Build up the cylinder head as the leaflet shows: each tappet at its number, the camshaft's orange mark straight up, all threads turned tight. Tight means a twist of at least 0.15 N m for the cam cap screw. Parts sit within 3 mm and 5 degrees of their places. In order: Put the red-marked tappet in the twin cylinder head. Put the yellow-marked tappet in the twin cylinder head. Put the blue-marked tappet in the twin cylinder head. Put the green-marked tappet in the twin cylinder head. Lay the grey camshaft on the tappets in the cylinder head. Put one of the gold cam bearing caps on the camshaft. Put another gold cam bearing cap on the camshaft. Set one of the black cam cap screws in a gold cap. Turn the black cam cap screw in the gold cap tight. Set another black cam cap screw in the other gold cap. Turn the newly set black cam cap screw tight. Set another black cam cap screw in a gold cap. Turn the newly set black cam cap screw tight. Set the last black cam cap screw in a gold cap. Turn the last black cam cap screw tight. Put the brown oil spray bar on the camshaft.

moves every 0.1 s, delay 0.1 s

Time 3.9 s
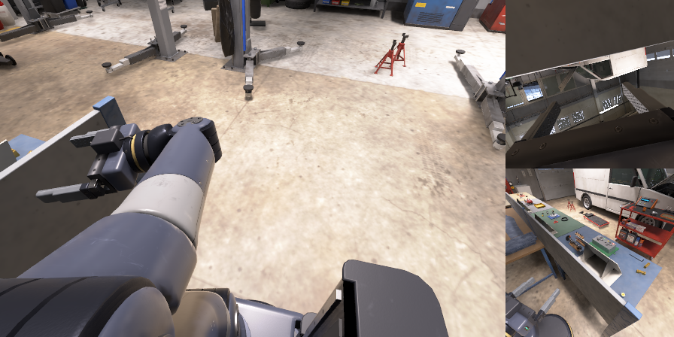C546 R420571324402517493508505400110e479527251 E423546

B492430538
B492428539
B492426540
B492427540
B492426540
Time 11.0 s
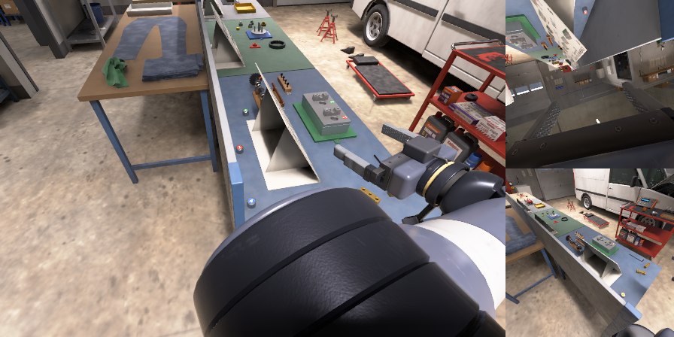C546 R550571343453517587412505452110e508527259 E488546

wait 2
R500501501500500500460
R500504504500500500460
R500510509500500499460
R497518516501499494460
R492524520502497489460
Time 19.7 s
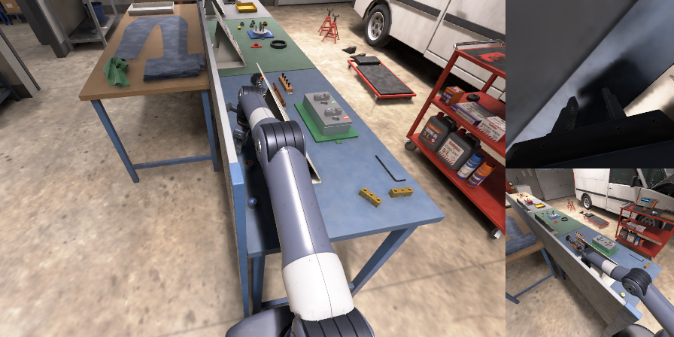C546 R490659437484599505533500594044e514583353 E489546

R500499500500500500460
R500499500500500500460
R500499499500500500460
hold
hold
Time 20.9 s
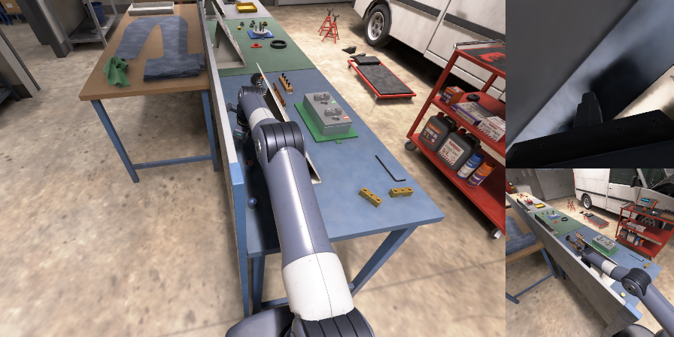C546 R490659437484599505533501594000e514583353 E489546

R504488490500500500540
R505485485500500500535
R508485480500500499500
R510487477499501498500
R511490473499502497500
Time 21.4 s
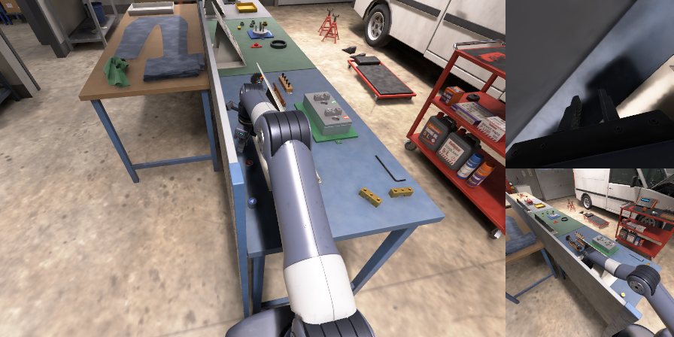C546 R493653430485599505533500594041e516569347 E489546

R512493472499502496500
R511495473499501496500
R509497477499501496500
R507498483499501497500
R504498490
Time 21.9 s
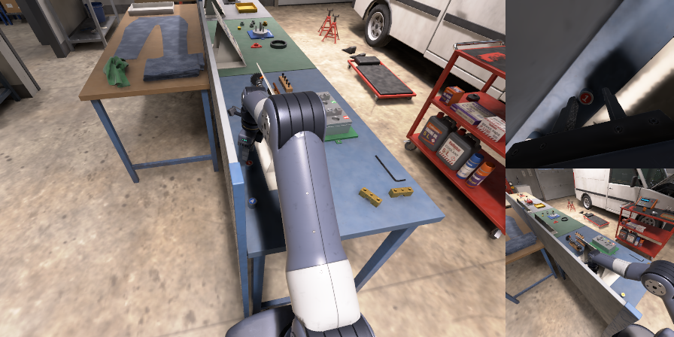C546 R498650418491600504536499593045e517559340 E489546

hold
R501499498
hold
R501499499
hold
R501501499500500499500
R500503499500499499500
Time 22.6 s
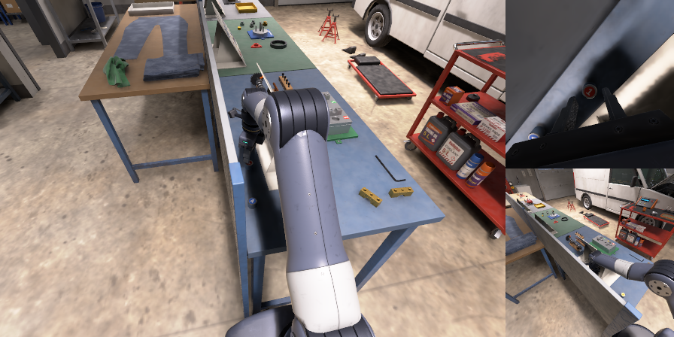C546 R499650415493600503536500593045e517557338 E489546

R500506499
R501509499500499500500
R501512499
R500513499500499500500
R500512499
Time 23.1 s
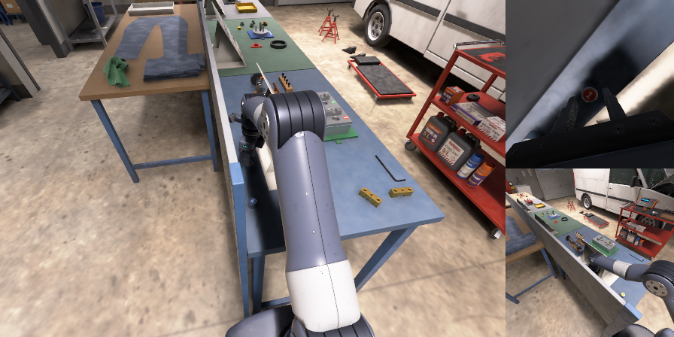C546 R498655415493600503534500594045e516559340 E489546

R500509499
R501505499500500500500
R501503499
hold
hold
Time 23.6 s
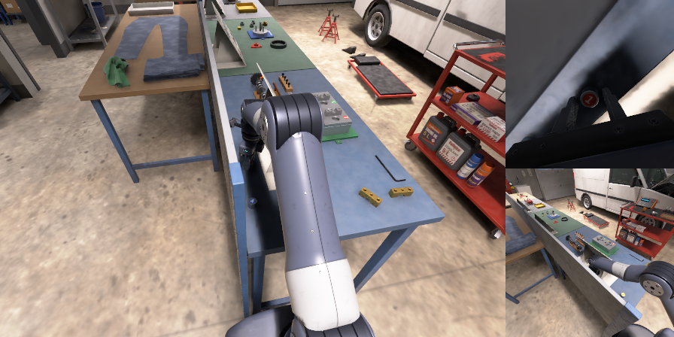C546 R498659415494600502534500594045e516561341 E489546

R500499500500500500460
R500499500500500500460
R501499499500500500460
R501499499500500500465
hold
hold
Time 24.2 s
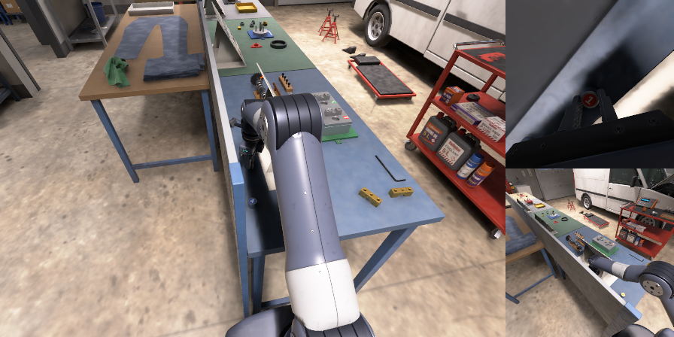C546 R498659415494600502534500594029e516561341 E489546

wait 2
R501497499
R501494499
R501490498
R501485497
R501483493
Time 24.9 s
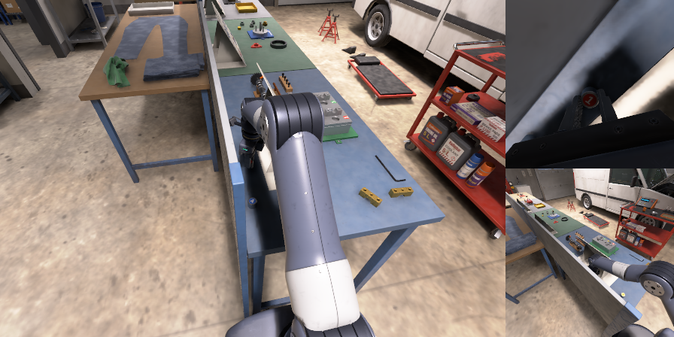C546 R498657415494600502534500594029e516560340 E489546

R503484488
R505489479
R507493472
R508495465
R509497462
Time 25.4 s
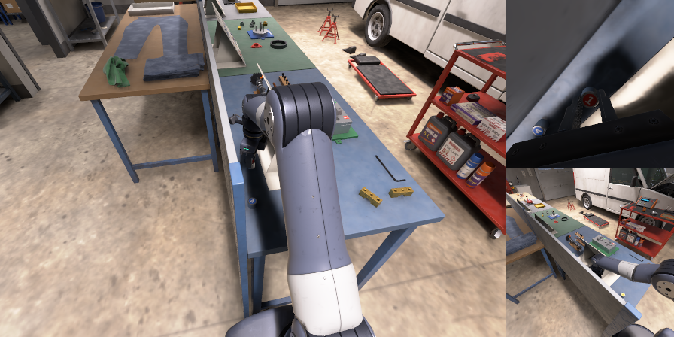C546 R501651405494600503534500594029e518548330 E489546

R509499461
R509499462
R509498461
R509498461
R510498462
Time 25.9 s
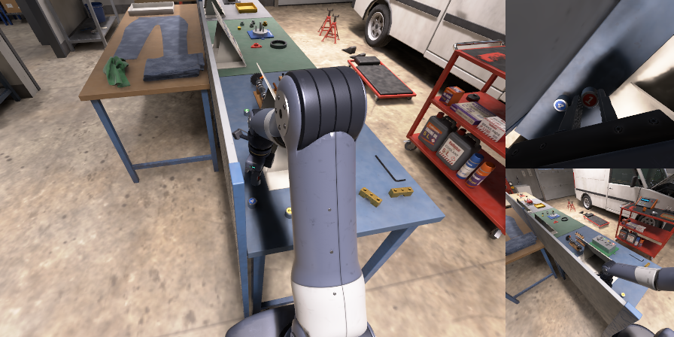C546 R504650386494600503534500594029e521540320 E489546

R512497464
R517494471
R524491480
R533487490
R539485498
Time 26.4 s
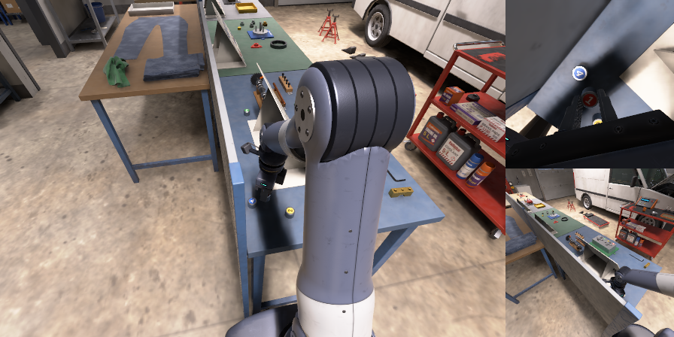C546 R514647369493600503533500594029e527531306 E489546

R542483503
R544482505500500499500
R545481506
R544482505
R540483504
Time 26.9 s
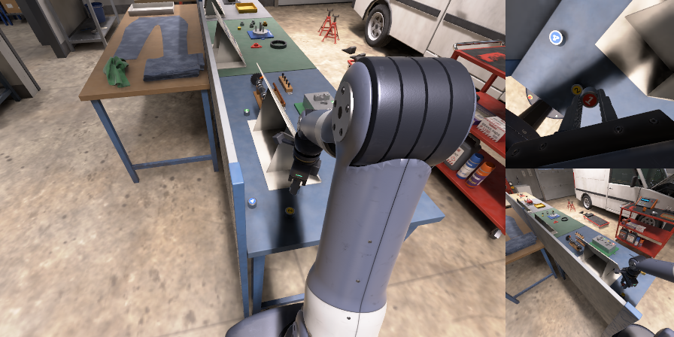C546 R537638371493600502534500594029e535530302 E489546

R533486503
R523490503
R514494502
R507497500
hold
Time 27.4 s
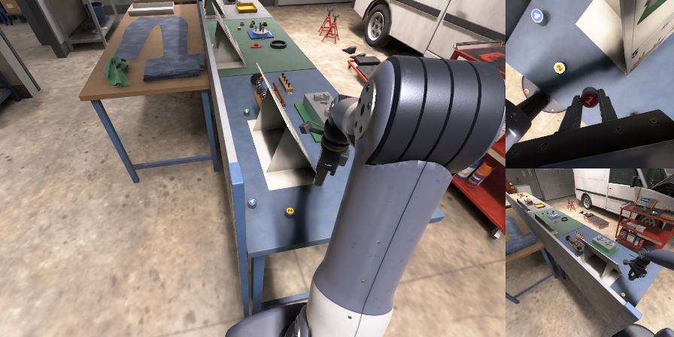C546 R550633372494600502534500594029e538530301 E489546

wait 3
R500500500
hold
R499500500
hold
hold
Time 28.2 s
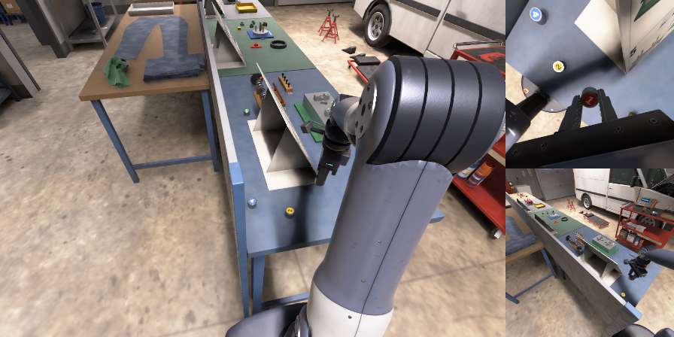C546 R550633372494600502534500594029e538530302 E489546

hold
B500499501
B499495502
B498489504
B497483506
B497478508
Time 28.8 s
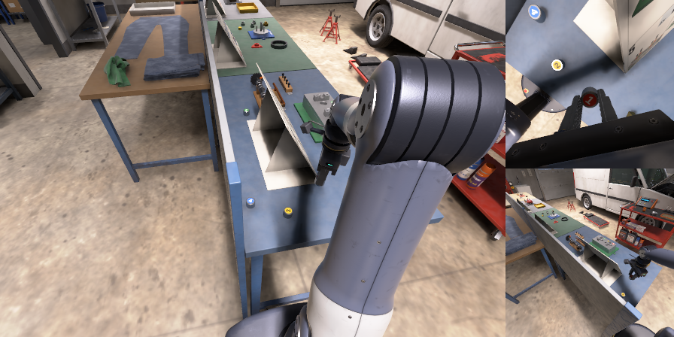C546 R550633372494600502534500594029e538530302 E489546

B496473510
B495468512
B494462513
B493457515
B493453517
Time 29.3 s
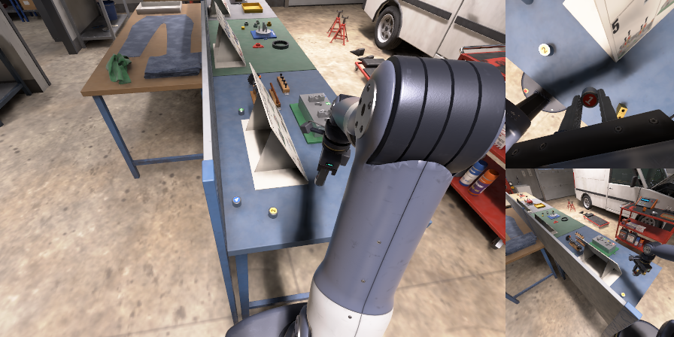C546 R550633372494600502534500594029e538530302 E489546

B492448519
B492445520
B491440522
B491438522
B490435523
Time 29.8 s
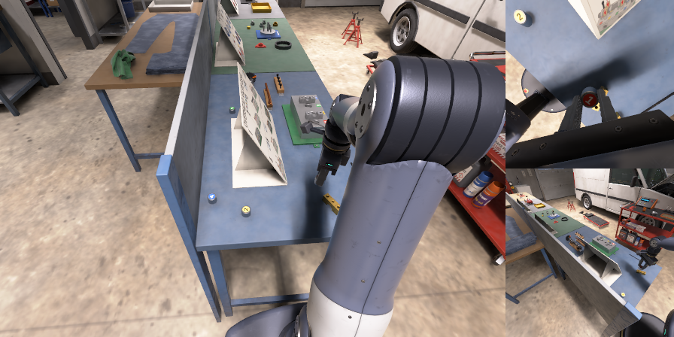C546 R550633372494600502534500594029e538530302 E489546

B490432525
B490431525
B490429526
B489426527
B489426526
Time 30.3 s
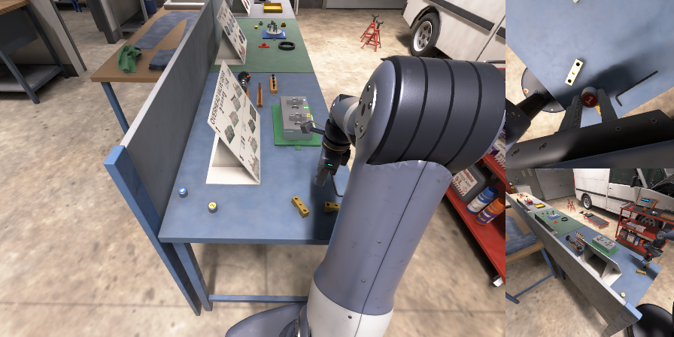C546 R550633372494600502534500594029e538530302 E489546

B489426526
B489427527
B490426527
B490429525
B490431525
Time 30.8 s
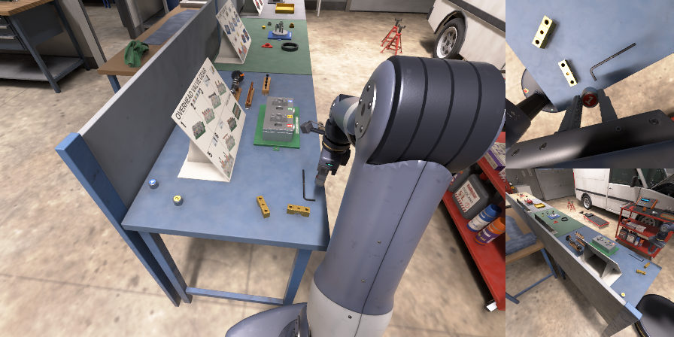C546 R550633372494600502534500594029e538530302 E489546

B490431525
B490435523
B490435524
B491439522
B492444520
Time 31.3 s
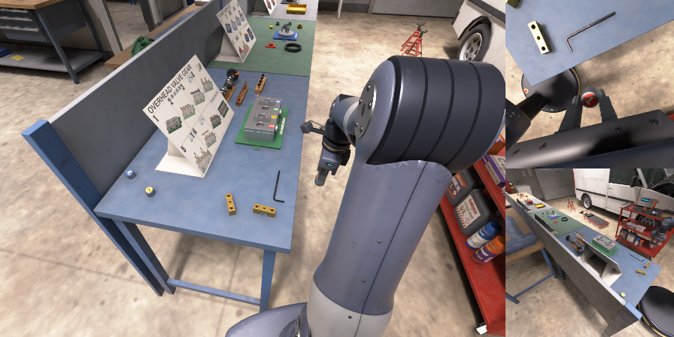C546 R550633372494600502534500594029e537530302 E489546

B492447519
B493451518
B493456516
B494460514
B494465513
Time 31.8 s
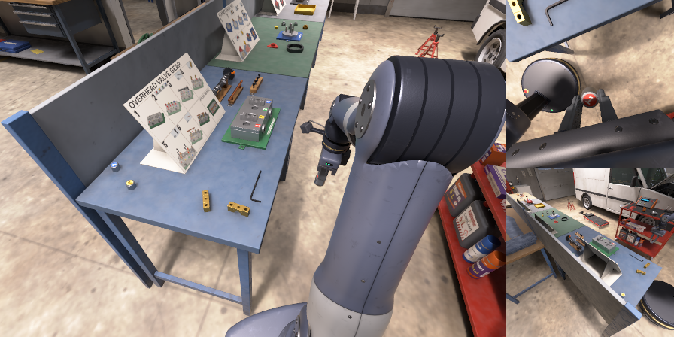C546 R550633372494600502534500594029e538530302 E489546

B495471511
B496476509
B497481507
B498487505
B499493502
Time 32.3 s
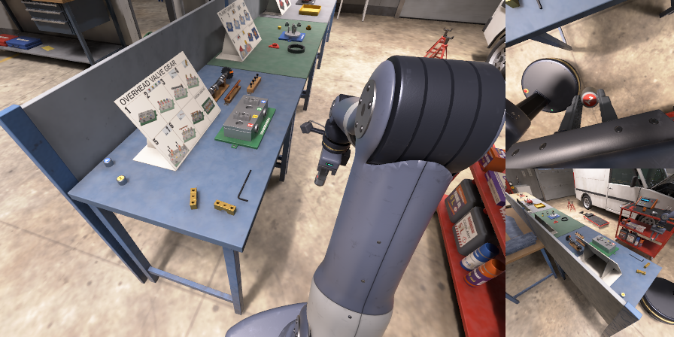C546 R550633372494600502534500594029e538530302 E489546

B501497502
B504494507
B508488516
B513482525
B518476533
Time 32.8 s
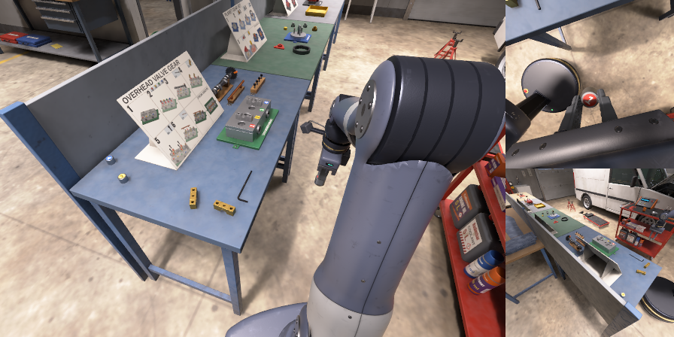C546 R550633372494600502534500594029e538530302 E489546

B522470541
B527465549
B531460556
B534456562
B537453566
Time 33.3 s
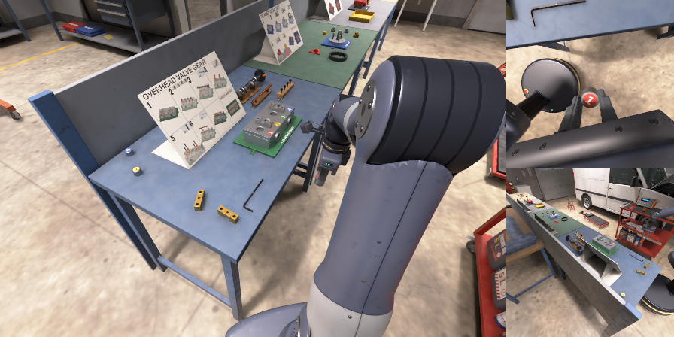C546 R550633372494600502534500594029e537530299 E489546

B540449572
B543446577
B544445578
B545444579
B544444579
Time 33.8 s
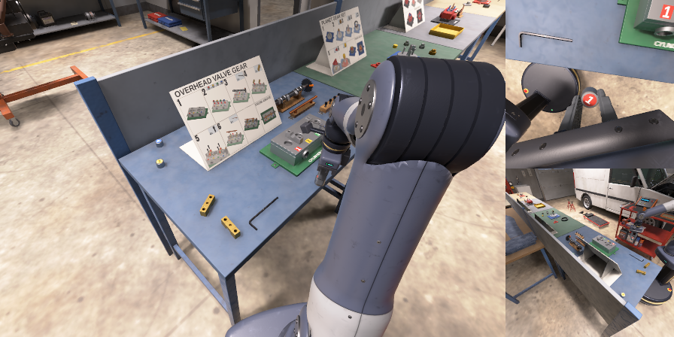C546 R550633372494600502534500594029e536530299 E489546

B544444580
B544446578
B543447576
B540449572
B536453565
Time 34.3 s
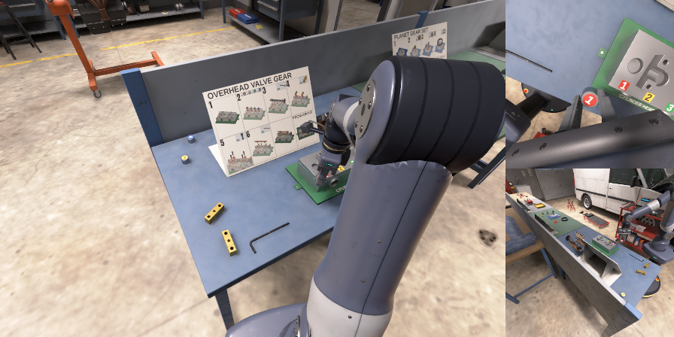C546 R550633372494600502534500594029e537530301 E489546

B534456561
B530461554
B526466548
B522471541
B517477531
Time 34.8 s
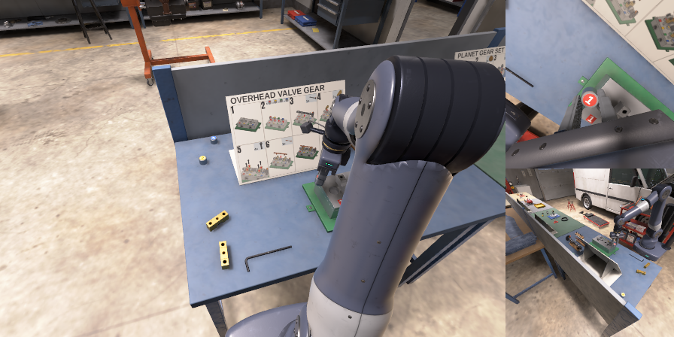C546 R550633372494600502534500594029e537530301 E489546

B512483523
B507490515
hold
hold
hold
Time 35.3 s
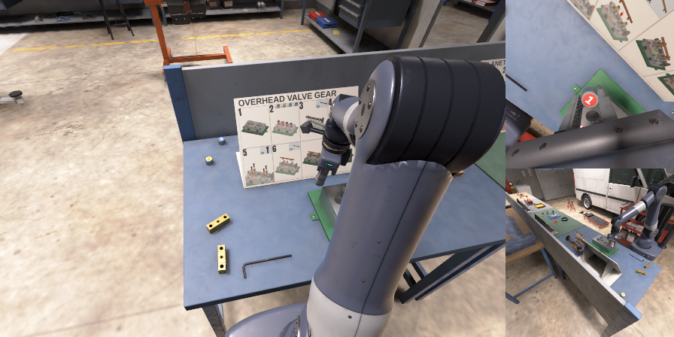C546 R550633372494600502534500594029e538530302 E489546

hold
hold
R500497499
R502494499
R506490496500498500500
R512489493500495500500
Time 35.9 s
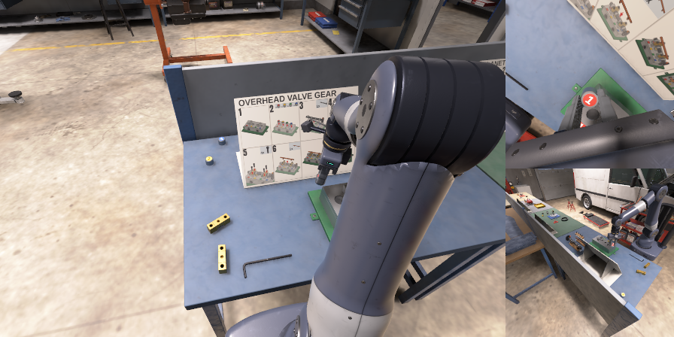C546 R551631372494600502533500594029e538530301 E489546

R519494489500493501500
R524501486500491501500
R524507486500491501500
R521511488500492500500
R514512491500494500500
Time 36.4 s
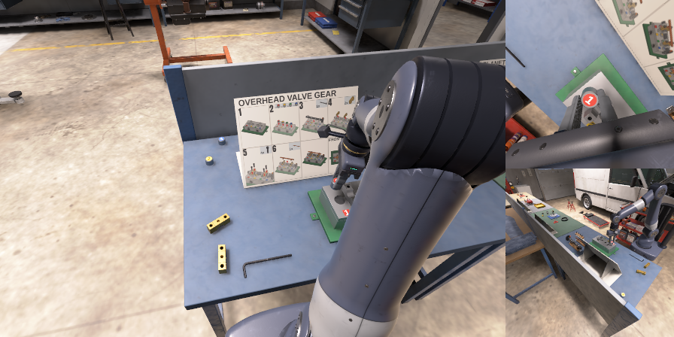C546 R561631366492600501519501598029e541529298 E489546

R507509495
R502504499500499500500
hold
hold
hold
R501501499
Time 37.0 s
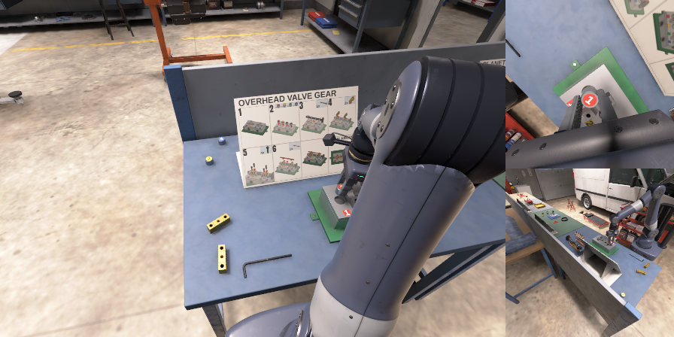C546 R564634364491600501515501599029e543529299 E489546

R502504498
R503508497
R503512496500500499500
R503513496
R502512497
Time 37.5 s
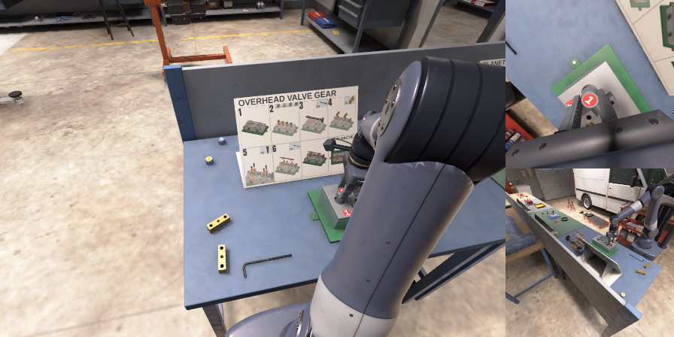C546 R565639363492600500515501599029e544530301 E489546

R501510499
R500509499
R500508499
R501508499
R501505499
